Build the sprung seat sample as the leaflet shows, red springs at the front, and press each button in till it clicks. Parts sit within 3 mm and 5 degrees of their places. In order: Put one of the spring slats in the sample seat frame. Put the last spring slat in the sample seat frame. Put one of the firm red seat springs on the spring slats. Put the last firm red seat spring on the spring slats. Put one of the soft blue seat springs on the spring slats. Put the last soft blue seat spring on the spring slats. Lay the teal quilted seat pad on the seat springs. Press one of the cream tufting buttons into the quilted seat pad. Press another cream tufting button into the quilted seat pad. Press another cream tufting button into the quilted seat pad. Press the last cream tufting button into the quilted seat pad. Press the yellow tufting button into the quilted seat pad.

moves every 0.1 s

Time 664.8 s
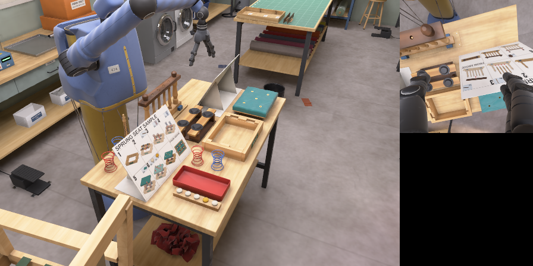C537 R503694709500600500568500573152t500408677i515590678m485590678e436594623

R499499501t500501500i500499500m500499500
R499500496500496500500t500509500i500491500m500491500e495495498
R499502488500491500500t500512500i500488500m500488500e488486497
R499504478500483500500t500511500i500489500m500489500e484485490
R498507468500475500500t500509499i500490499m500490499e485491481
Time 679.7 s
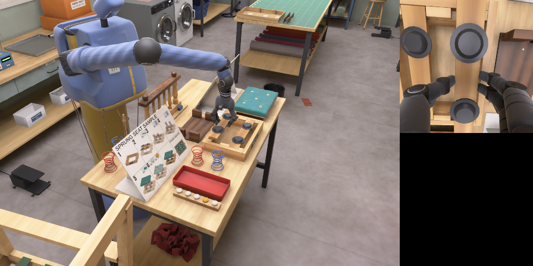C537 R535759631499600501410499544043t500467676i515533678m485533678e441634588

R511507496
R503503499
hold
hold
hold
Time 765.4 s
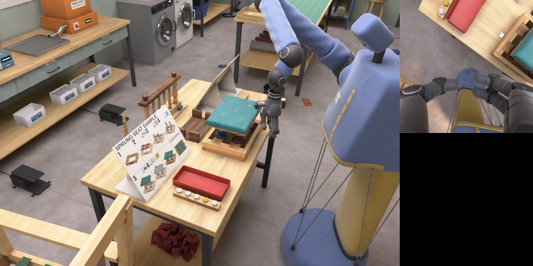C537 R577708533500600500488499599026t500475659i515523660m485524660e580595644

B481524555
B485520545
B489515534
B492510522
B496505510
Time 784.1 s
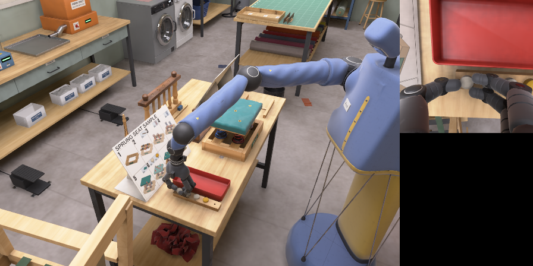C537 R474776516501600500590499456016t500479658i515519660m485516660e557666584

R501493500
R501484500
R503477502
R505476504
R508476509
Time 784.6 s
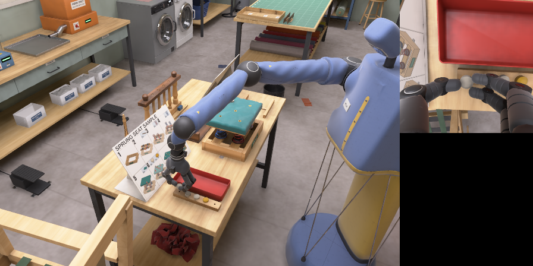C537 R474769517500600500590500456016t500479658i515519660m485516660e557660588

R514477515e498477523
R522474528e497466542
R530471538e498463555
R534469544
R536468545e506465560
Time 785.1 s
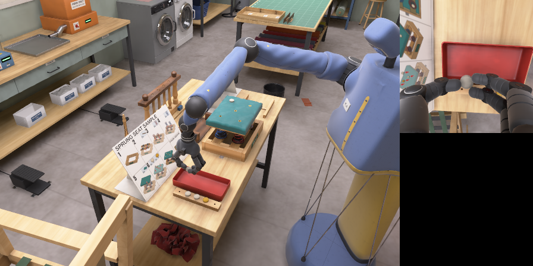C537 R487754533499600500590501456016t500479658i515519660m485516660e556641615

R536467545e511461554
R537467545e513466552
R537468545
R536468546
R536471547
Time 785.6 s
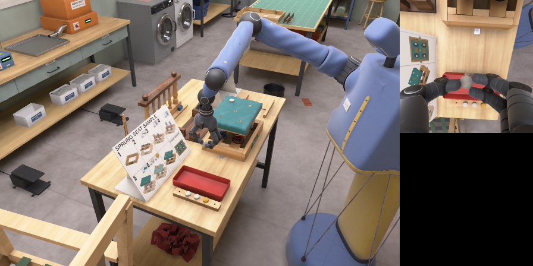C537 R507737558498600499590501456016t500479658i515519660m485516660e565622648

R538473548
R539476549e523485552
R539479549e525487550
R540483550e527492552
R540487551e528496553
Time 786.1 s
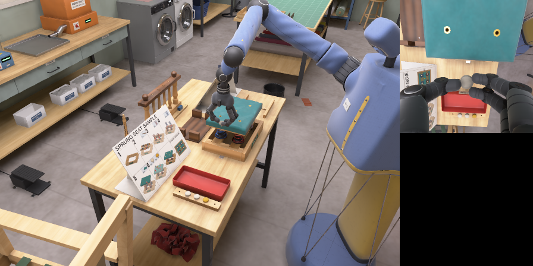C537 R528725586499600499590501456016t500479658i515519660m485516660e579614680

R540490551e530500553
R540493551e532504553
R541496552e534507553
R541496552501500499500e537509552
R541497551e539512551
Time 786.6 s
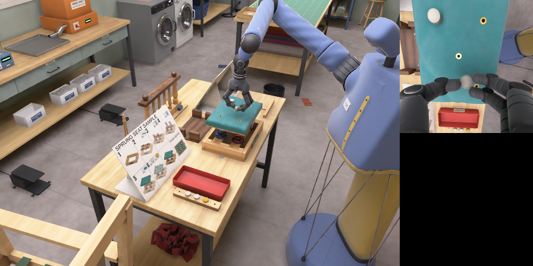C537 R550722614499600499590501456016t500479658i515519660m485516660e599615710

R540497551e541515549
R537497546i500493497m500495498e540515544
R532498540e536515536
R522502527e527506523
R512505515e516498510
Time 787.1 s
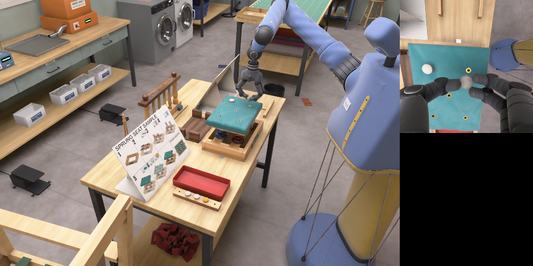C537 R568722637499600499590500456016t500479658i515519660m485515660e620622731

R505503505e507497503
hold
hold
hold
R502506497e500497498
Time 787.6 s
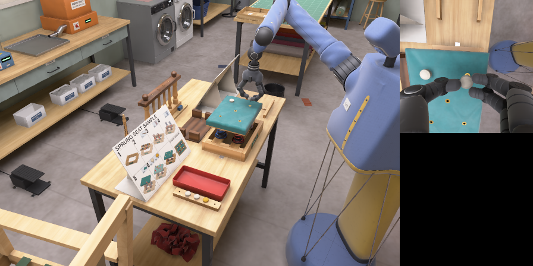C537 R569723639500600500590500456016t500479658i515519660m485515660e622620732

R502513495e499492495
R502513496e498497497
R502510498e498505501
R501510499e499508503
R501509500500500500500
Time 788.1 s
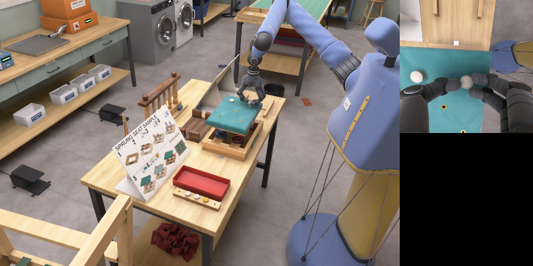C537 R569731638500600500590500456016t500479658i515519660m485515660e620618729

R502508499
R502507498
R501507499
R501508499
R501508499
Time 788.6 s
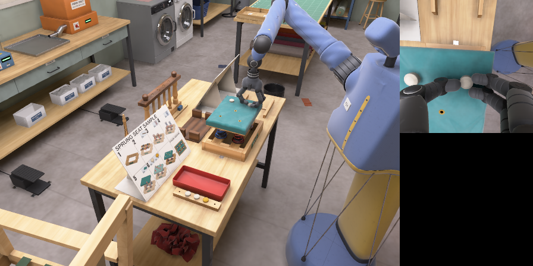C537 R570734638500600500590500456017t500478658i515519659m485515659e618620729

hold
hold
R501504499
R501500499
R501496499
R501494499
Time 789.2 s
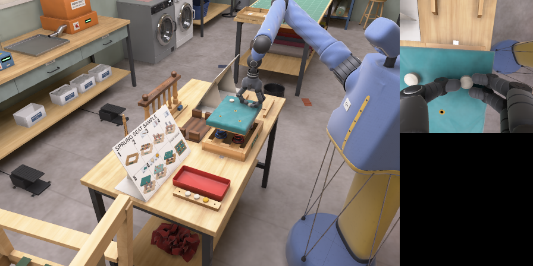C537 R569733638500600500590500456016t500478658i515519660m485515660e619620729

R502494499
hold
hold
hold
R501499499
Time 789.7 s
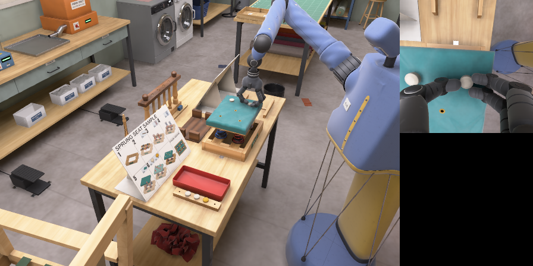C537 R570733638500600500590500456016t500478659i515519660m485515660e619620729

R501500499
R501501499
R501501499t500505498i500495498m500496498
Rt500502499i500498499m500499499
Rt500499500i500501500m500501500
Rt500498500i500502500m500502500
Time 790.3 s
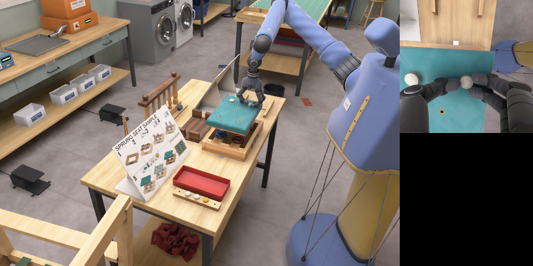C537 R570733638500600500590500456017t500478658i515519660m485515660e619620730

Rt500496500i500504500m500504500
Rt500495500i500505500m500505500
Ri500503500
Rt500499500m500505500
Rt500501500
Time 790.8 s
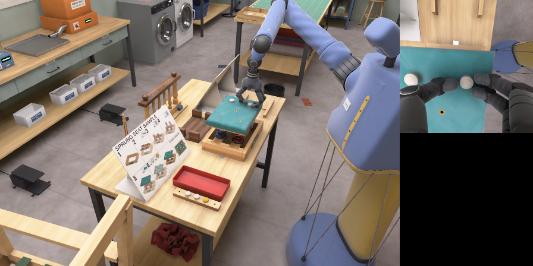C537 R569734638500600500590500456027t500473658i515524660m485521660e618620730

hold
R501497498
R500488497t500501500
R498480493e503490497
R489482479e490484484
